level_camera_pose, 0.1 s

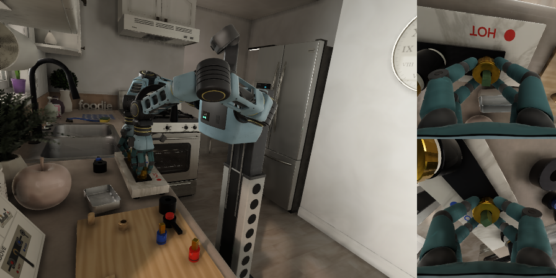R -309 334 958, 0 100 0, -100 0 8, 19, tips 19 -18 130, 19 18 130, -19 18 130, -19 -19 130. L -217 334 791, 0 100 0, 58 0 -82, 23, tips 20 18 130, 19 -21 130, -19 -18 131, -19 17 130. Base. Camera 412, 2 24 97, 100 -9 0
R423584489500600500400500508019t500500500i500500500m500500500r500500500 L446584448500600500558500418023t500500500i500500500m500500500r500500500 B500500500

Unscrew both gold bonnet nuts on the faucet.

R423583490500600500400500508005t499516493i500474487m500473487r500526488 L446583448500600500558500418009t499480492i500527488m500527487r500476489
